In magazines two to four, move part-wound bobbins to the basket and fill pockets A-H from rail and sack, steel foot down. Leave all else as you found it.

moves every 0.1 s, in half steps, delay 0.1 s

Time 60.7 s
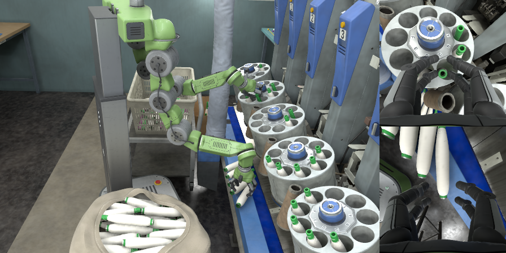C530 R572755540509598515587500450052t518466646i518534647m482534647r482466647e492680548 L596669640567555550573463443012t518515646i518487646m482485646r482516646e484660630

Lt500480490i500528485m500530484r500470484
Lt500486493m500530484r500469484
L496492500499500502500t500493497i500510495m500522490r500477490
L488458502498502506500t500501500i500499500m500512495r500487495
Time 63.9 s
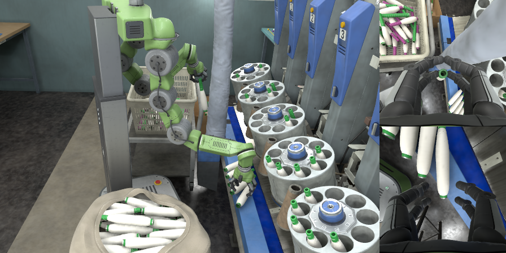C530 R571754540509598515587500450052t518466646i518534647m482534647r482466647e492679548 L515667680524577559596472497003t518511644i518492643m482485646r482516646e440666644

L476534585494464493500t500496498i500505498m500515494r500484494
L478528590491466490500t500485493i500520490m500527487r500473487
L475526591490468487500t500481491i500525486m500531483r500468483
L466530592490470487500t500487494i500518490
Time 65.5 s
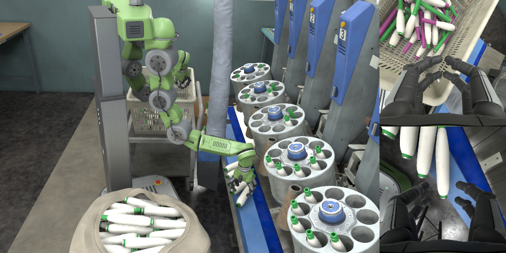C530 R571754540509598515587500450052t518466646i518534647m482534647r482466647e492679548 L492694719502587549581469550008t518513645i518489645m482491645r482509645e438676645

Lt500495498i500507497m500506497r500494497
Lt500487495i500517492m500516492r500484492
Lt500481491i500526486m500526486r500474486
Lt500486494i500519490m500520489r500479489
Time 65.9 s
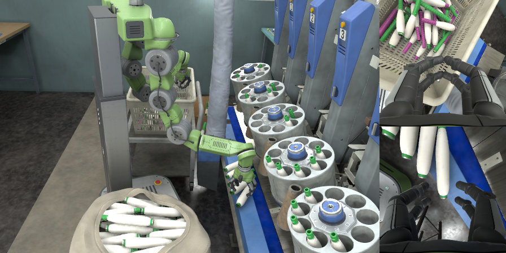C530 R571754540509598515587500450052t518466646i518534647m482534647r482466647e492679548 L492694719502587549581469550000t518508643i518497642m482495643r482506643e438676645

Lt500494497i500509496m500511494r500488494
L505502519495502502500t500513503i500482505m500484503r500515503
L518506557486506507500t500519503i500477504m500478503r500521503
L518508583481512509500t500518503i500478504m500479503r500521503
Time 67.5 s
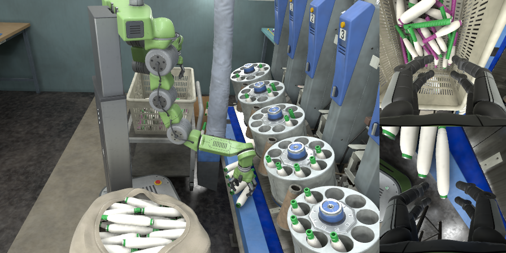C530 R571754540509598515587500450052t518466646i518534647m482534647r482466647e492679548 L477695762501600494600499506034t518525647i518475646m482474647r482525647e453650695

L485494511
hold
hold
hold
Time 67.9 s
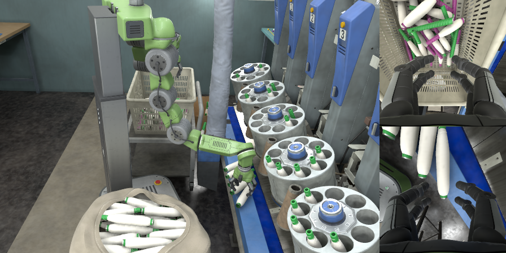C530 R571754540509598515587500450052t518466646i518534647m482534647r482466647e492679548 L475694764501600491600499502034t518525647i518475646m482474647r482525647e452648697

hold
B501500499
B506504490
L500498500 B515510475
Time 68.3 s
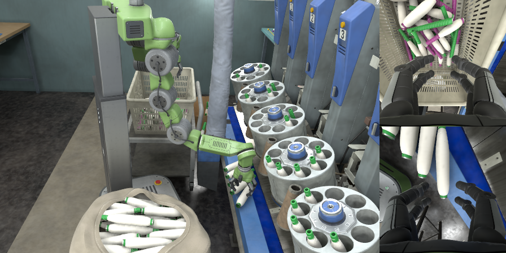C530 R571754539509598515586500449052t518466646i518534647m482534647r482466647e492679548 L477694764501600492600499501034t518525647i518475646m482474647r482525647e454648698

B525516458
B533521445
B537523439
B537523439
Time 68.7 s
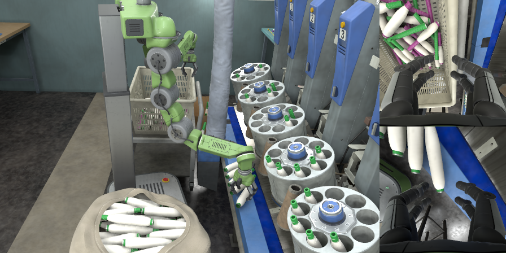C530 R571754532511598514577500437052t518466646i518534647m482534647r482466647e495679552 L514695769500600491599499486034t518525647i518475646m482474647r482525647e480648706

B533520444
B526516455
B517511470
B507504488
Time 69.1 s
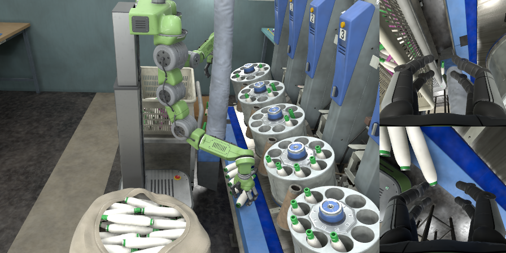C530 R571755525513598512568500426052t518466646i518534647m482534647r482466647e497679556 L547695767498600491596500472034t518525647i518475646m482475647r482525647e504648710

hold
hold
hold
hold
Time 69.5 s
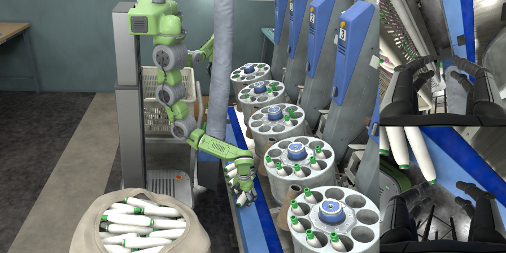C530 R570754524513598512568500426052t518466646i518534647m482534647r482466647e497679556 L546694767499600492596499472034t518525647i518475646m482475647r482525647e505648710

hold
hold
hold
hold
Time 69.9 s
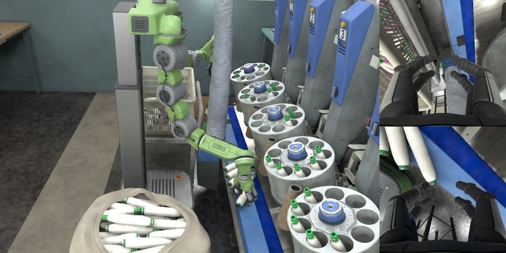C530 R571754524513598512568500426052t518466646i518534647m482534647r482466647e497679556 L547695767498600491596499472034t518525647i518475646m482475647r482525647e505648710

hold
L499536487498498504500
L500576474498496506500
L500590470497496507500
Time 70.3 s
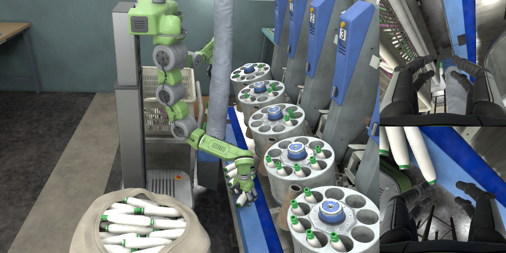C530 R570754524513598512568500426052t518466646i518534647m482534647r482466647e497679556 L547703764496599490596501473034t518525647i518475646m482475647r482525647e505652708

L500588470498496506500
L498586467498496504500
L498586467497496501500
L497584466497496501500
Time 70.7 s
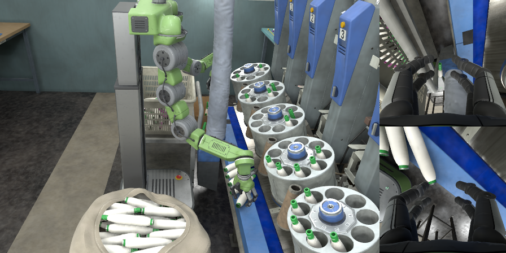C530 R570754524513598512568500426052t518466646i518534647m482534647r482466647e497679556 L547723757493599487597504476034t518525647i518475646m482475647r482525647e504660704

L494584463496498500500
L491582459496498500500
L489580459494498500500
L486574460490500504500
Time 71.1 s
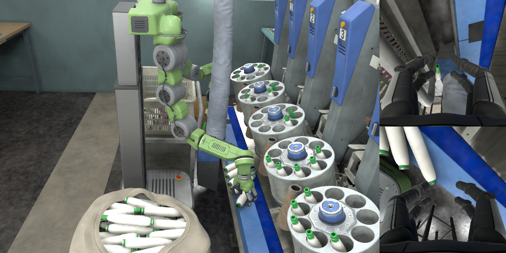C530 R570754524513598512568500426052t518466646i518534647m482534647r482466647e497679556 L545742749492598483597504478034t518525647i518475646m482475647r482525647e503666700

L485566463487500512500
L482560465490500513500
L484552465493498512500
L483542467498498510500
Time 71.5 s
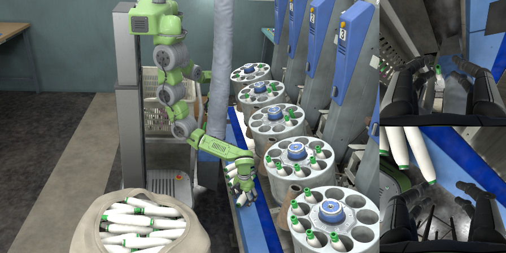C530 R571754524513598512568500426052t518466646i518534647m482534647r482466647e497679556 L542755740483595475597512478034t518525647i518475646m482475647r482525647e506665703

L484534472501498507500
L488520482500498504500
hold
hold
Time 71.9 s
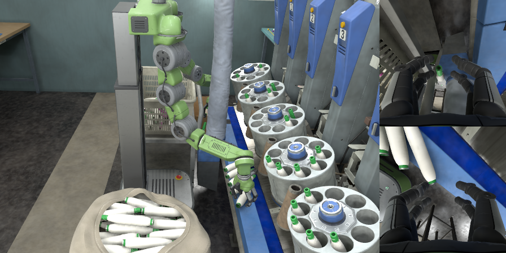C530 R570754524513598512568500426052t518466646i518534647m482534647r482466647e497679556 L539760737479594475596516479034t518525647i518475646m482475647r482525647e507666701

L491508490501500503500
L484516481502498505500
L481518477503496508500
L485518479503496508500
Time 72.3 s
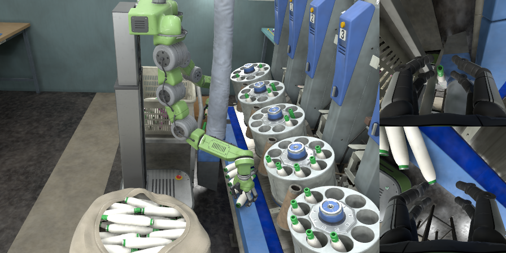C530 R570754524513598512568500426052t518466646i518534647m482534647r482466647e497679556 L537763734476594476596520481034t518525647i518475646m482475647r482525647e506667699

L485522479502496505500
L484524481502496505500
L486524481502498505500
L488522482
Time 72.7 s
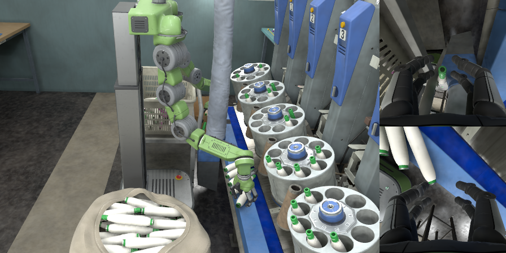C530 R570754524513598512568500426052t518466646i518534647m482534647r482466647e497679556 L533769729472593476596524483034t518525647i518475646m482475647r482525647e506669697

L494512489
hold
hold
hold
L499498502500498500500t500494500i500505500m500506500r500495500
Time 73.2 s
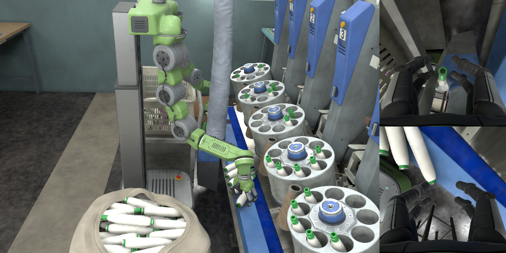C530 R570754524513598512568500426052t518466646i518534647m482534647r482466647e497679556 L533770728472593477596524483034t518525647i518475646m482475647r482525647e505669697

Lt500489500i500511500m500512500r500489500
Lt500488500i500512500m500513500r500488500
Lt500497499i500504499m500505499r500496499
Lt500491496i500514495m500514494r500486495
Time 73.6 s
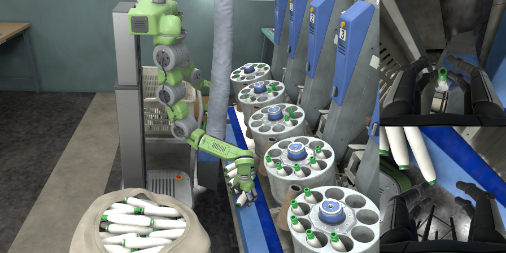C530 R570754524513598512568500426052t518466646i518534647m482534647r482466647e497679556 L533770728472593476596525484013t518514647i518485646m482484647r482517647e505669697

Lt500485493i500522490m500524488r500476489
Lt500481491i500526487m500529485r500470485
Li500519489m500529484r500470484
L499496502t500492496i500511494m500523489r500476489
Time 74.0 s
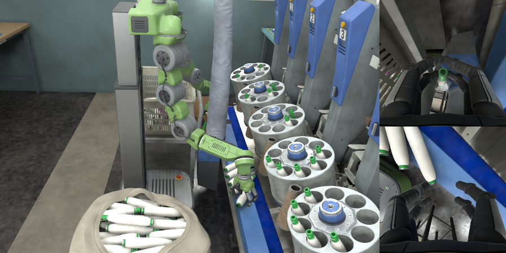C530 R570754524513598512568500426052t518466646i518534647m482534647r482466647e497679556 L533770728472593476596524484000t518506643i518496642m482486646r482515646e505669697

L503490508t500500499i500502499m500513494r500486494
L507484514499502497500t500507502i500491503m500503499r500496499
L512480518498504495500t500507502i500491503m500503499r500496499
L512478518496504494500
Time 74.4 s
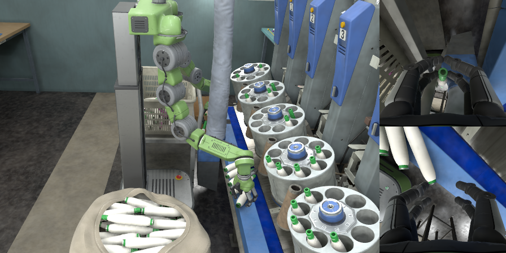C530 R570754524513598512568500426052t518466646i518534647m482534647r482466647e497679556 L535768731474593476596523483005t518512644i518490644m482485646r482517647e506668699

L513474521497504492500t500495498i500507497m500514494r500485494
L515472521499504493500t500485493i500520490m500525488r500474487
L514470523499502493500t500482491i500525486m500530484r500469483
L515468526499502493500t500487494i500518490
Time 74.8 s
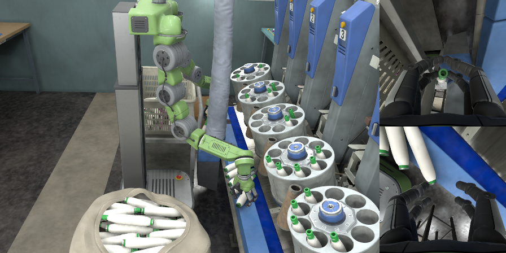C530 R570754524513598512568500426052t518466646i518534647m482534647r482466647e497679556 L538762736478594475596517480000t518507642i518496641m482486645r482515646e506666701

L515464526499502493500t500494498i500509496m500521491r500477490
L515460528501502492500t500501501i500499501m500512496r500487495
L514454529503502488500t500508503i500490504m500502500r500496499
L512450529505502487500r500496499
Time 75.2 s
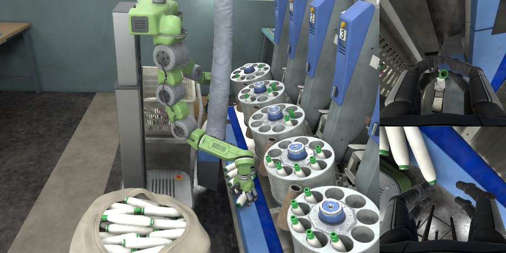C530 R571754524513598512568500426052t518466646i518534647m482534647r482466647e497679556 L542754742484596476597510478000t518509644i518493643m482486646r482516646e505665702

L512444529509500489500t500502500i500497501m500508497r500491497
L511440531511500489500t500491496i500513494m500519492r500480491
L510436532510500491500t500482491i500525486m500530484r500469484
L508432534509500495500t500484492m500530483r500469483
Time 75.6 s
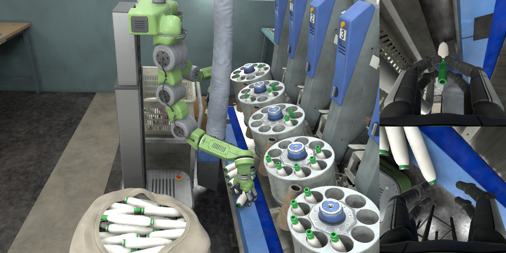C530 R570754524513598512568500426052t518466646i518534647m482534647r482466647e497679556 L545741749492598484598504478000t518507643i518496641m482486646r482515646e502666700

L508428534507502499500t500491495i500513492m500526486r500473486
L507428531t500498499i500503499m500517493r500483493
L503424529504502502500t500505502i500494503m500507498r500493498
L500424526504502502500t500508503i500489504m500503499r500497499
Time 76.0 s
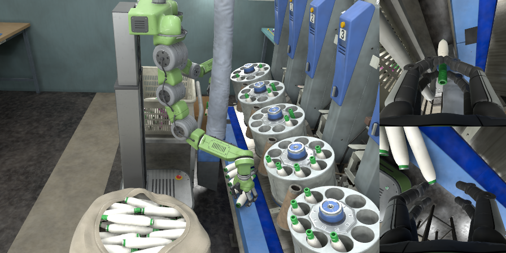C530 R571754524513598512568500426052t518466646i518534647m482534647r482466647e497679556 L547725757493599488597504477000t518508643i518495642m482486646r482515646e504661703

L498424525502502501500
L498424525503502499500t500496498i500505498m500515494r500485494
L497424523504502500500t500485493i500520490m500526487r500473487
L497422523t500482491i500526486m500531483r500469483
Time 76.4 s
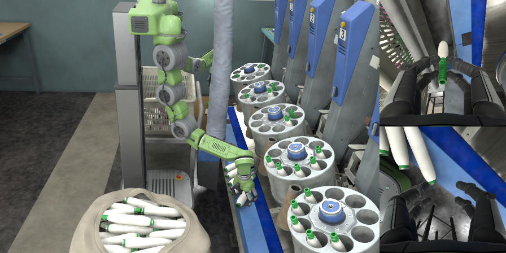C530 R570754524513598512568500426052t518466646i518534647m482534647r482466647e497679556 L547708762493599491597504476000t518508643i518494642m482486646r482515646e505655706

L498422521502500501500i500518490
L497428518503500499500t500495498i500508496m500522490r500478490
L498456510503500499500t500502501i500498501m500512495r500488495
L498484504t500508503i500489504m500503499r500497499
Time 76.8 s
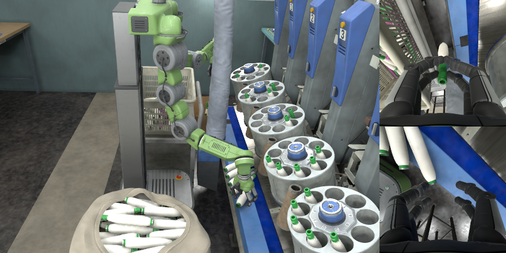C530 R570754524513598512568500426052t518466646i518534647m482534647r482466647e497679556 L546695766494600493597504476000t518507643i518495642m482486646r482515646e506647709

L498496499r500497499
Lt500502501i500497501m500509497r500491497
Lt500490496i500514494m500521491r500479491
Lt500481491i500526486m500531483r500469484
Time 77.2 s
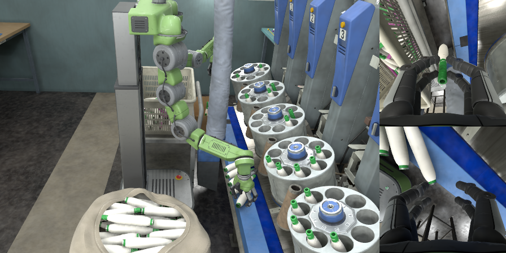C530 R571754524513598512568500426052t518466646i518534647m482534647r482466647e497679556 L546694766494600493597504476004t518511644i518490643m482485646r482515646e506647709

Li500522488
Lt500491495i500513493m500527486r500474486
L499498497t500498499i500503499m500517493r500483493
Lt500505502i500494503m500507498r500493498
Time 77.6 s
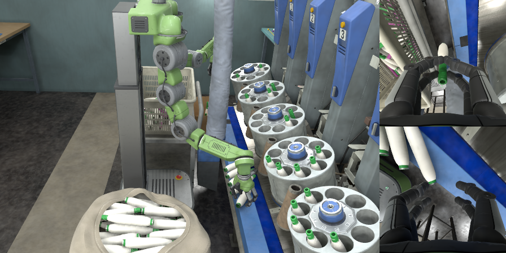C530 R570754524513598512568500426052t518466646i518534647m482534647r482466647e497679556 L546694766494600493597505476000t518507642i518496641m482486646r482515646e506647709

Lt500508503i500489504m500503499r500497499
hold
Lt500496498i500505498m500515494r500485494
Lt500485493i500520490m500526487r500474487
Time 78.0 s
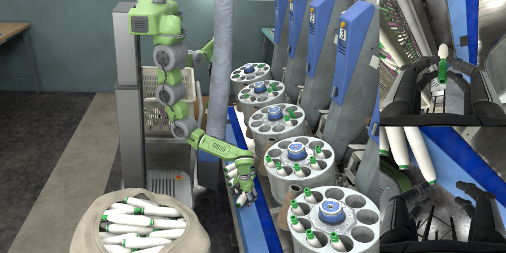C530 R570754524513598512568500426052t518466646i518534647m482534647r482466647e497679556 L546694766494600493597505476010t518513645i518487644m482485646r482516646e506647709

Lt500482491i500526486m500531483r500469484
Li500518490r500470484
Lt500496497i500507496m500521490r500479490
Lt500503501i500497501m500512496r500489496
Lt500508503i500489504m500503499r500497499
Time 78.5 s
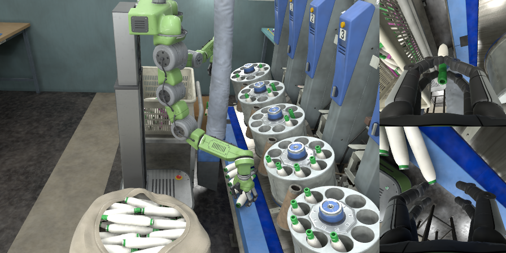C530 R570754524513598512568500426052t518466646i518534647m482534647r482466647e497679556 L546694766494600493597505476000t518507642i518496641m482486646r482515646e506647709

L498488499r500497499
L498456499t500501500i500498501m500510496r500490496
Re500502500 L496428500504500500500t500489495i500515493m500522490r500478490e499442497
Re500504500 L487420510515498495500t500481491i500526486m500531483r500469484e487448484
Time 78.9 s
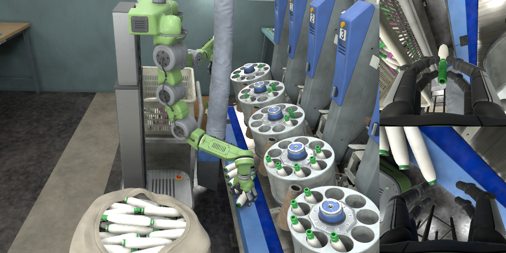C530 R571754524513598512568500426052t518466646i518534647m482534647r482466647e497679556 L546688766494600494597504476008t518512644i518488644m482485646r482516646e506641709

L475422520527496492500t500485493i500522488r500470484e479478478
L462420530532492491500t500492496i500512494m500526487r500475487
L450420533529490493500t500499500i500502499m500516493r500484493
L441422534526488495500t500506502i500493503m500507498r500494498
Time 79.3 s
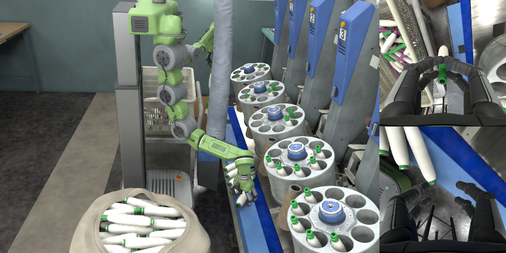C530 R570754524513598512568500426052t518466646i518534647m482534647r482466647e497679556 L540671772500599513598503481000t518506642i518496641m482486646r482515646e500638704

L432426533523486497500t500509503i500489504m500503499r500497499
L425430530519484497500t500507502i500491504
L418438527516482498500t500495498i500507497m500516493r500484494
L411450522515482500500t500484493i500522489m500528486r500473487
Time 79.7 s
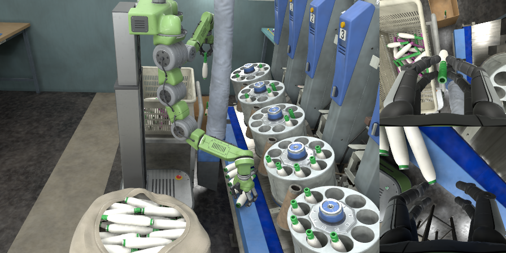C530 R570754524513598512568500426052t518466646i518534647m482534647r482466647e497679556 L525655780501596529600502492012t518514645i518486645m482484646r482516646e493635703

L404462517513482501500t500482491i500526486m500531483r500469484
L400480513510480502500t500488494i500517490r500470484
L398500506507480503500t500495498i500507497m500521491r500479491
L401522494503480503500t500502501i500497502m500511496r500489496
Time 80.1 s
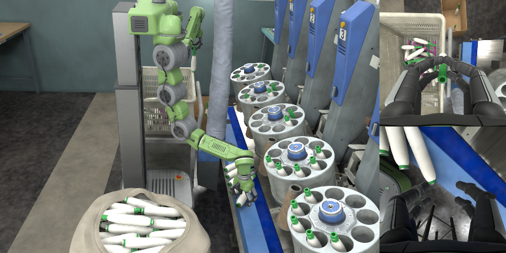C530 R570754524513598512568500426052t518466646i518534647m482534647r482466647e497679556 L504649784496592538600502507000t518507642i518496641m482486646r482515646e485637701

L410540482499478502500t500508503i500489504m500503499r500497499
Re499500502 L422558468494478500500e474542470
L437568454489478495500t500501500i500498500m500510496r500490496
L449574444485478494500t500489495i500515493m500522490r500478490
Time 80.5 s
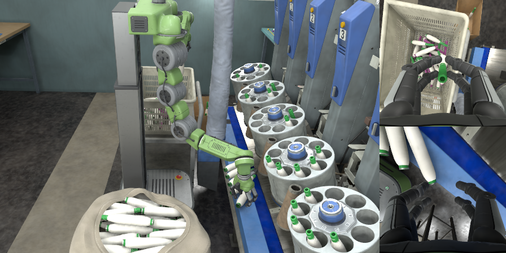C530 R571754524513598512568500426052t518466646i518534647m482534647r482466647e497679556 L485659779490593535597502523011t518514645i518487644m482484646r482516646e479646694

L460576440482480491500t500481491i500526486m500531483r500469484
L466576436480478490500t500485493i500521489r500470484
L470574436479478489500t500492496i500512494m500526487r500475487
L476574443475478487500t500499499i500502499m500516493r500484493
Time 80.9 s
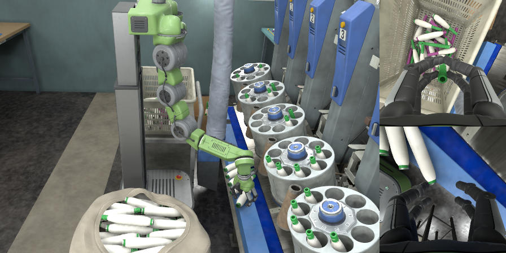C530 R571754524513598512568500426052t518466646i518534647m482534647r482466647e497679556 L477676765493598521592499539000t518506642i518496641m482486646r482515646e475652684

L481574451474480489500t500506502i500493503m500506498r500494498
L488580467478482491500t500508503i500489504m500503499r500497499e494510489
L493574480483488493500e496510494
L498544490491494496500t500495498i500506497m500516493r500484493
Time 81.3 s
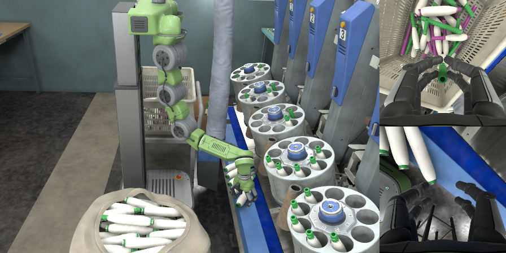C530 R570754524513598512568500426052t518466646i518534647m482534647r482466647e497679556 L473693756499600503586500552008t518513644i518489644m482485646r482516646e473655681

Lt500484492i500522489m500527486r500473486
Lt500482491i500526487m500531484r500469484
Lt500488494i500517490m500530484
Lt500496498i500507497m500521491r500479491
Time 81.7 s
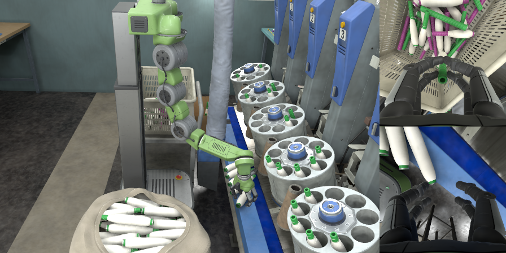C530 R570754524513598512568500426052t518466646i518534647m482534647r482466647e497679556 L473697755500600500585500553000t518507642i518496641m482486645r482515645e473655681

Re497512501 L485506520t500502501i500497502m500511496r500489496
L461518558t500508504i500489505m500503500r500497500
L447530582t500508503m500503499
L443542585t500502501i500497501m500509497r500491497
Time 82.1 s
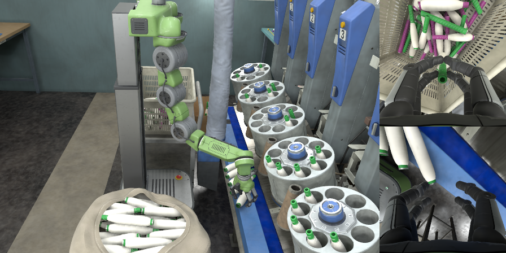C530 R571754524513598512568500426052t518466646i518534647m482534647r482466647e497681556 L468699763500600500585500553005t518511644i518491644m482485646r482516646e472657691

L446554579t500489495i500514493m500521490r500479490
L451562573t500480490i500526485m500531483r500469483
L455572568t500484492i500522488
L460580561t500491496i500513493m500526487r500474487
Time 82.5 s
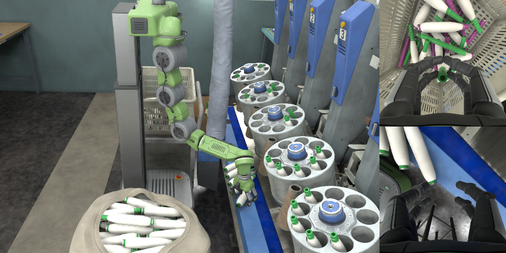C530 R570754524513598512568500426052t518466646i518534647m482534647r482466647e497680556 L457712780500600499585501553000t518506642i518496641m482486646r482515645e467658707

L467582554t500499499i500503499m500517493r500483493
L472580542t500506502i500493503m500507498r500493498
L478576532t500508502i500489504m500503499r500497499
L484570524t500507503r500497499
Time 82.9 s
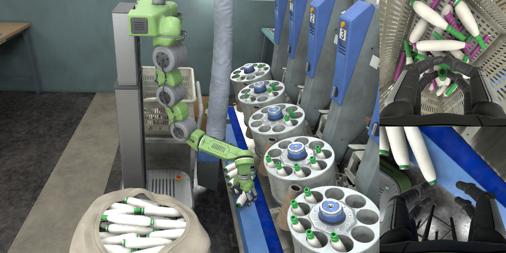C530 R570754524513598512568500426052t518466646i518534647m482534647r482466647e497680556 L450730791500600499585501553000t518510643i518493642m482485646r482516646e464658718

L489550515t500496499i500505498m500515494r500485494
L496522505t500485493i500521490m500526487r500474487
Lt500481491i500526487m500531484r500469484
Lt500487493i500518490m500530484
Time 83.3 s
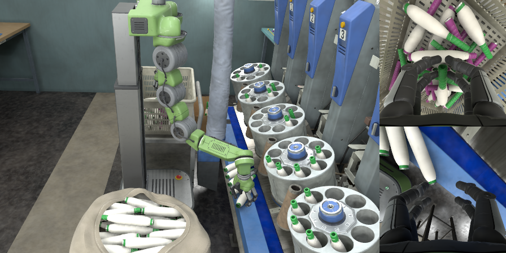C530 R570754524513598512568500426052t518466646i518534647m482534647r482466647e497680556 L449739794500600500585500553000t518507642i518496641m482486646r482515646e463657721

Lt500494498i500508496m500522490r500478490
Lt500502501i500498501m500512496r500488496
L500500500t500508503i500489504m500503499r500497499
Lr500497499
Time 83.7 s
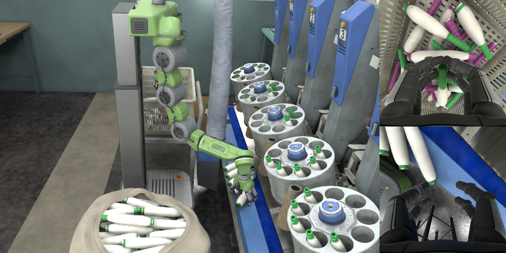C530 R570754524513598512568500426052t518466646i518534647m482534647r482466647e497680556 L449739794500600500585500553000t518508643i518495642m482486646r482515646e463657721

L500500500t500502500i500497501m500509497r500491497
Lt500490496i500514494m500521491r500479491
Lt500481490i500526486m500531483r500469483
Lt500484493i500522488r500469484
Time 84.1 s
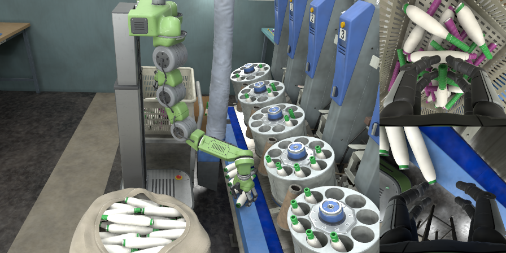C530 R570754524513598512568500426052t518466646i518534647m482534647r482466647e497680556 L449739794500600500585500553000t518508643i518494642m482486646r482516646e463657721

Lt500492496i500512494m500525487r500474487
Lt500499499i500502499m500516493r500483493
Lt500504501i500495502m500509497r500490497
Lt500507502i500492503m500506498r500494498
Lt500513503i500485504m500497499r500502499
